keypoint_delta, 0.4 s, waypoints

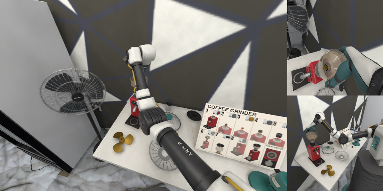R -28 307 578, 0 100 -1, -32 1 95, 96, tips 16 -14 121, 21 114 119, 4 111 123, -13 106 122, -28 102 103. Base. Camera 641, 1 60 80, 100 -1 0

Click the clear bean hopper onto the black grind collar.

R500496499500502503500498503t499511502i500489504m500492501r500498501l500501499 B500500500
